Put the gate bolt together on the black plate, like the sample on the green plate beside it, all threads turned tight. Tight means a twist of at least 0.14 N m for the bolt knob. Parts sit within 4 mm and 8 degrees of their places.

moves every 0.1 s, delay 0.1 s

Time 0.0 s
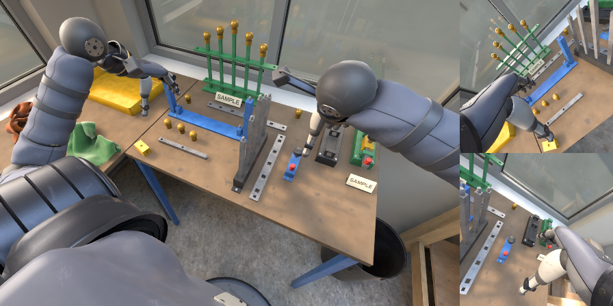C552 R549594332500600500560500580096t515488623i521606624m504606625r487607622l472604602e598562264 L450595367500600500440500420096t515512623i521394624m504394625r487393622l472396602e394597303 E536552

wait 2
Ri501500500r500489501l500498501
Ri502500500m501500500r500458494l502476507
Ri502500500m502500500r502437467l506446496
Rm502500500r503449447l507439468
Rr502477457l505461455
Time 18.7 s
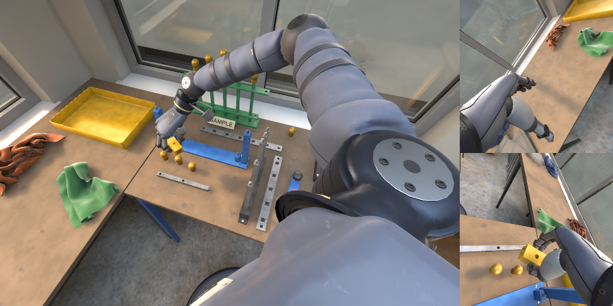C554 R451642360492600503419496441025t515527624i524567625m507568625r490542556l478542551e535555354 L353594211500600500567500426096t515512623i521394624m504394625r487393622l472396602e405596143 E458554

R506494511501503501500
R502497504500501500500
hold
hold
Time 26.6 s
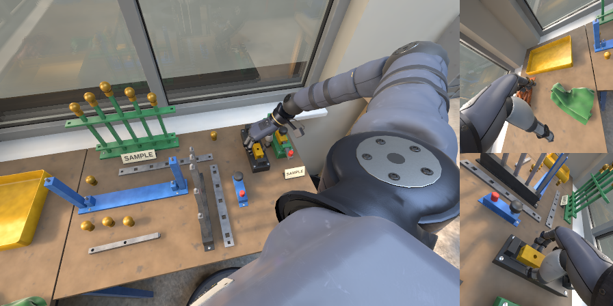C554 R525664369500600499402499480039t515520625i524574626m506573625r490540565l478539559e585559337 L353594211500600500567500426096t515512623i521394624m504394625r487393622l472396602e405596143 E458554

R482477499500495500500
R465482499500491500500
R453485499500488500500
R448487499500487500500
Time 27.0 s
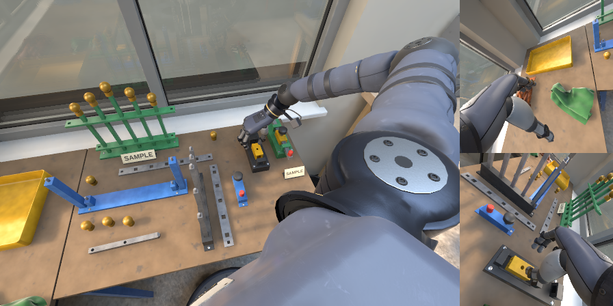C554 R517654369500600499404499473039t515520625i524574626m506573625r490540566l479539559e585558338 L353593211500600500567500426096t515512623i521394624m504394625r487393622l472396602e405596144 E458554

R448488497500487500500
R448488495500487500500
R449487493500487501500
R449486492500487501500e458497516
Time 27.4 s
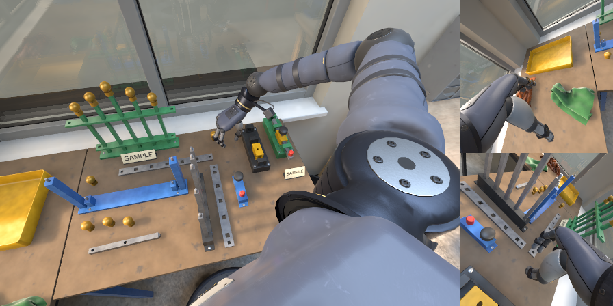C554 R495649368500600499411500455039t515520625i524574626m506573625r490540566l479539559e570558347 L353594211500600500567500426096t515512623i521394624m504394625r487393622l472396602e405596143 E458554

R449486490500487500500e455495514
R449486489501486500500
R450486487501486500500
R452486485500487500500
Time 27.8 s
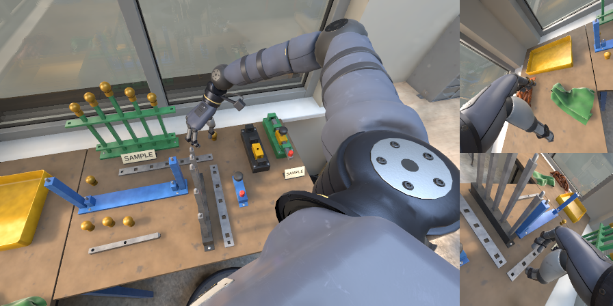C554 R472643364500600499422499437039t515520625i524574626m506573625r490540566l479539559e551556353 L353594211500600500567500426096t515512623i521394624m504394625r487393622l472396602e405596143 E458554

R453484483500487501500
R454486479500486501500
R457492472500485500500
R462500465500485500500
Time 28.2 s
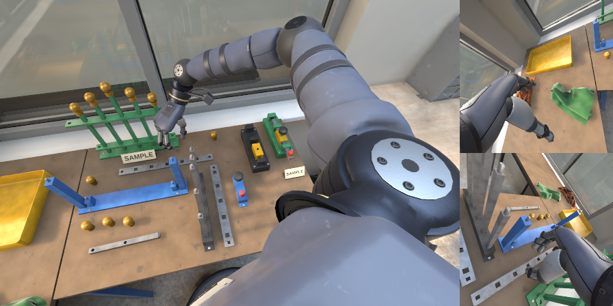C554 R451636356500600499437499422039t515520625i524574626m506573625r490540566l479539559e531556354 L353594211500600500567500426096t515512623i521394624m504394625r487393622l472396602e405596144 E458554

R467507461501484500500
R473512457500484500500
R476516456500484501500e464509489
R478518456500484501500
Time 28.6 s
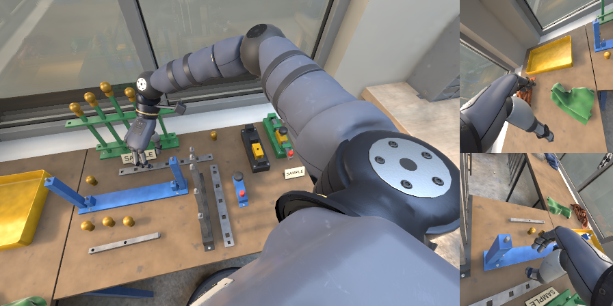C554 R436639339501600499458500409039t515520625i524574626m506573625r490540566l479539559e513559351 L353594211500600500567500426096t515512623i521394624m504394625r487393622l472396602e405596144 E458554

R480520455500484500500
R481521454500484500500
R482522454500483500500
R483522455500483500500
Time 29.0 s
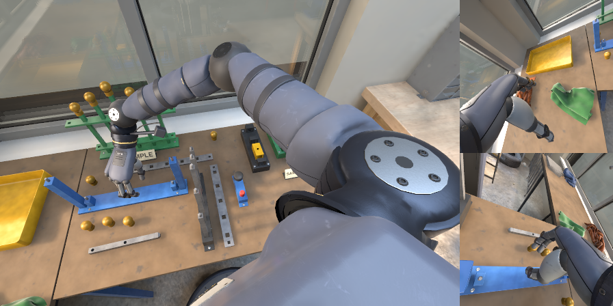C554 R426647319500600500481500402039t515520625i524574626m506573625r490540566l479539559e497564344 L353594211500600500567500426096t515512623i521394624m504394625r487393622l472396602e405596144 E458554

R484522455500484501500
R485522456501485501500
R487520461501486500500
R490517467500488500500
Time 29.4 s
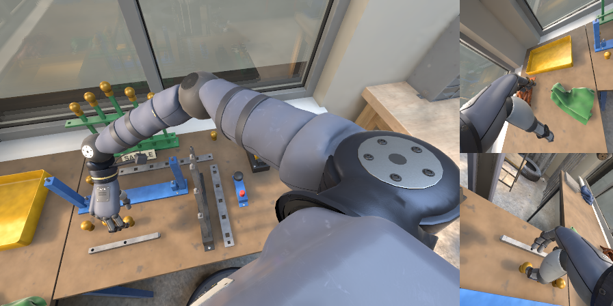C554 R419657300500600500506500400039t515520625i524574626m506573625r490540566l479539559e482572332 L353594211500600500567500426096t515512623i521394624m504394625r487393622l472396602e405596144 E458554

R492514475500491500500e486518476
R495510483500494500500e493517483
R498505491500497500500e497509491
hold
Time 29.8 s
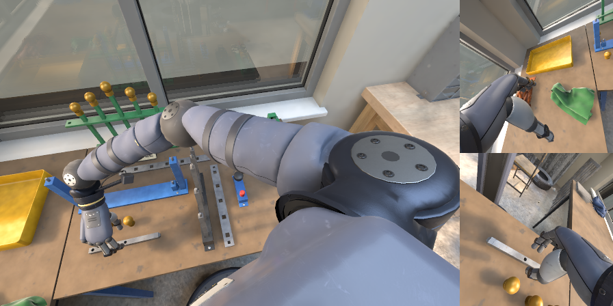C554 R415664288501600500521500402039t515520625i524574626m506573625r490540566l479539559e475580321 L353594211500600500567500426096t515512623i521394624m504394625r487393622l472396602e405596144 E458554

hold
hold
hold
Re498493500
Re494488499
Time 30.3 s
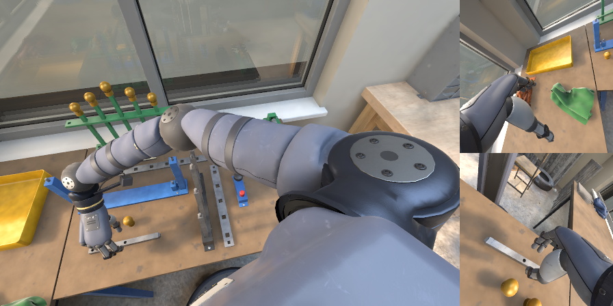C554 R415664287500600500522500402039t515520625i524574626m506573625r490540566l479539559e475581320 L353594211500600500567500426096t515512623i521394624m504394625r487393622l472396602e405596144 E458554

Re494488498
hold
hold
hold
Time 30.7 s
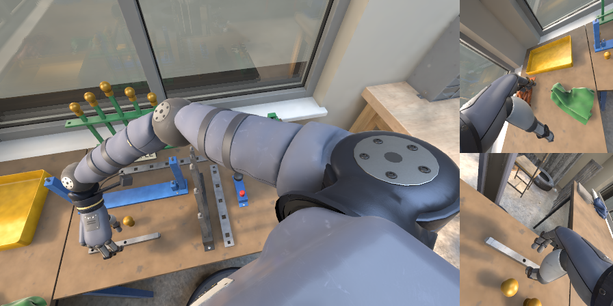C554 R415664287500600500522500402039t515520625i524574626m506573625r490540566l479539559e473576320 L353594211500600500567500426096t515512623i521394624m504394625r487393622l472396602e405596144 E458554

R500504500t500506500i500493500m500496501
R500509500
R500515500500499501500m500495500e502515494
R501519501t500504499i500497499e503521492
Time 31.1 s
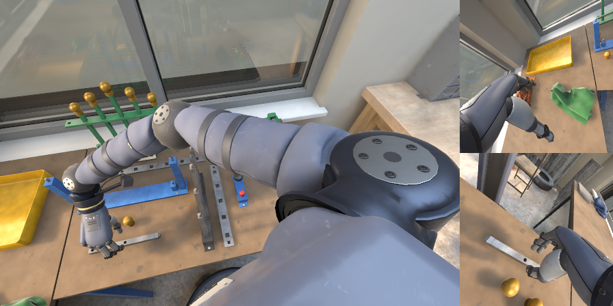C554 R415666287500600500522500402031t515524625i524569626m506571626r490540566l479539559e472578319 L353594211500600500567500426096t515512623i521394624m504394625r487393622l472396602e405596144 E458554

R501519501t500501500i500500499e503521490
R500516500e501518489
R500513500500500500500i500501500e501514490
R500510500e500510492
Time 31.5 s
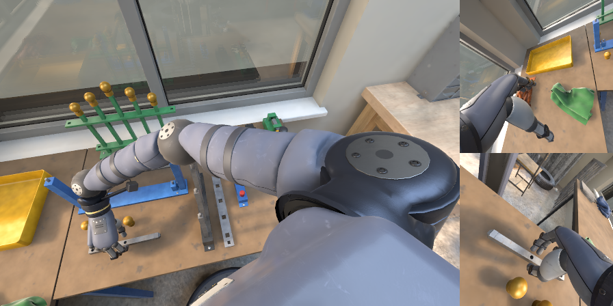C554 R415674287500600500522500403026t515527624i524567625m506568625r490540566l479539559e473587314 L353594211500600500567500426096t515512623i521394624m504394625r487393622l472396602e405596144 E458554

hold
hold
R501501500
hold
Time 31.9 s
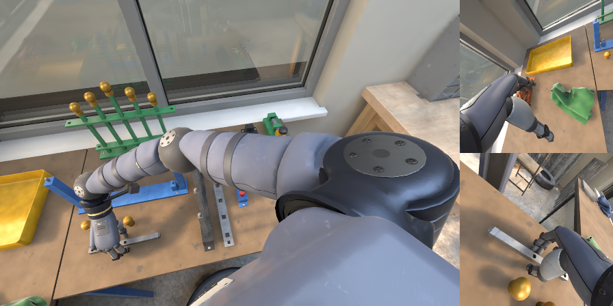C554 R415676287500600500522500403027t515526625i524567625m506568625r490540566l479539559e473589313 L353594211500600500567500426096t515512623i521394624m504394625r487393622l472396602e405596144 E458554

Rt500505500i500497500m500496500
Rt500506500i500496500m500495500
Rt500506500i500496500m500495500
Rt500507499i500496500m500495500
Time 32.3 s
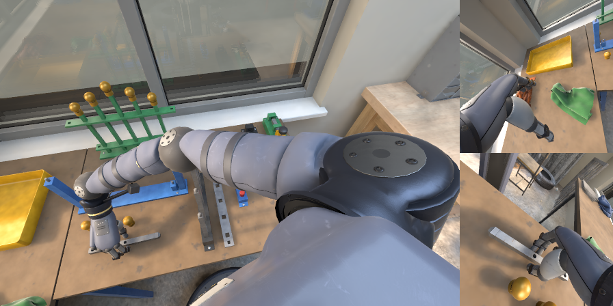C554 R415676287500600500522500403022t515528625i524565625m506565625r490540566l479539559e473589313 L353594211500600500567500426096t515512623i521394624m504394625r487393622l472396602e405596144 E458554

Rt500507499i500496500m500499499
Rt500506499i500501500m500500499
Rt500501500i499500500m500499500
Rt501509497i499496499m500494499r500500499l500500499
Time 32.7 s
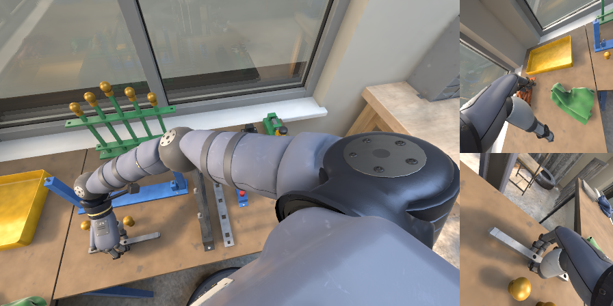C554 R415676287500600500522500403015t515533625i524563625m506563625r490540566l479539559e473589313 L353594211500600500567500426096t515512623i521394624m504394625r487393622l472396602e405596144 E458554

Rt502518493i499490497m500490496r500500497l500500497
Rt503525490i498487496m499487494
R500500500i498489496r500500497l501500497
R501496500r500500497l501501498
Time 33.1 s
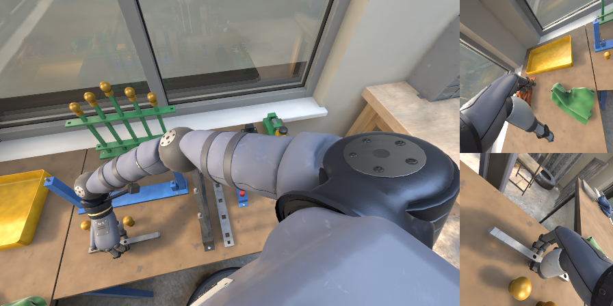C554 R415676287500600500522500403011t515535624i523560625m506560625r490540563l479539557e474589313 L353594211500600500567500426096t515512623i521394624m504394625r487393622l472396602e405596144 E458554

R501490499l501501498
R500481500i499489496r500500497l500500498e506495513
R500474500e508493516
R505465501500497499500r500501497l500500498e511492519
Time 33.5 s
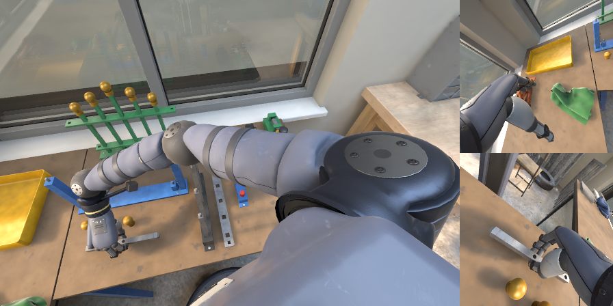C554 R416671287500600500522500403011t515535624i523561625m505560625r490540560l479540554e475588316 L353594211500600500567500426096t515512623i521394624m504394625r487393622l472396602e405596144 E458554

R510458502500494499500e512489522
R516455504500490500500
R521454505500486500500t502523490r500501498l500501499
R524454504499484500500
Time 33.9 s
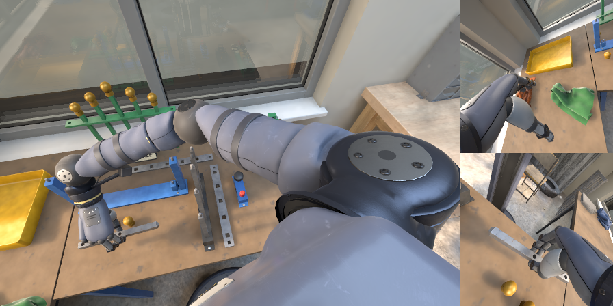C554 R421653288500600500534500406011t515535624i523561625m505560625r490541558l479540552e480582326 L353594211500600500567500426096t515512623i521394624m504394625r487393622l472396602e405596144 E458554

R524454504499484499500
R524454504500484499500r499501499l500501499
R525455504500484499500
R525455504500484499500
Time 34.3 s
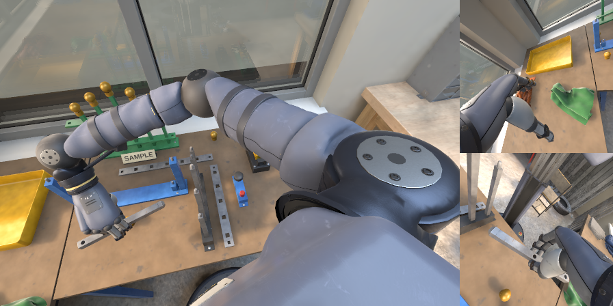C554 R431634290500600500556500417010t515535624i523561625m505560625r490542556l478542551e485571335 L353594211500600500567500426096t515512623i521394624m504394625r487393622l472396602e405596144 E458554

R525454505499484499500e509469512
R525454505499484499500
R525455504500484499500
R526455504500484500500
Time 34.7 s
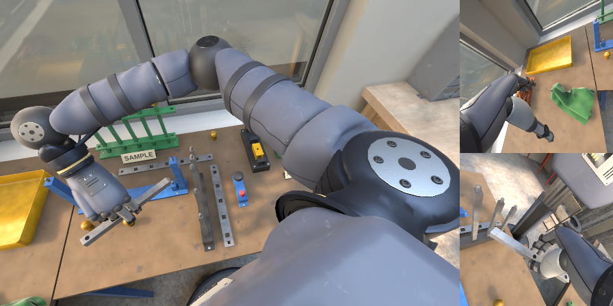C554 R442614292500600500574500433010t515535624i523561625m505560625r490542556l478542551e490558340 L353594211500600500567500426096t515512623i521394624m504394625r487393622l472396602e405596143 E458554

R526456504500484499500
R525461504500485499500e510468504
R523468504500488499500e511460502
R518479503500492499500e510469501
